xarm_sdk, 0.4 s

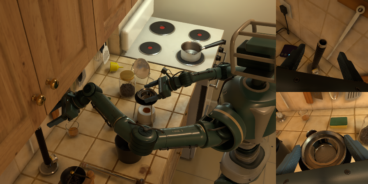R 510 72 183, 70 55 -46, 62 -78 1, 92. L 616 566 340, 56 65 -52, 76 -65 0, 72. Base. Camera -252 1067 1329, 47 -57 -67, -77 -64 0
right.set_servo_cartesian([509.8, 72.4, 182.9, 178.7, -62.7, 39.6])
right.set_gripper_position(714)
left.set_servo_cartesian([616.4, 565.6, 340.0, 179.5, -58.5, 49.9])
left.set_gripper_position(553)
base.move(0.0, 0.0, 0.0)

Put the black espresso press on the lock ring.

right.set_servo_cartesian([509.7, 72.5, 182.8, 178.7, -62.6, 39.6])
right.set_gripper_position(614)
left.set_servo_cartesian([636.7, 585.7, 311.3, 179.3, -58.1, 49.6])
left.set_gripper_position(422)
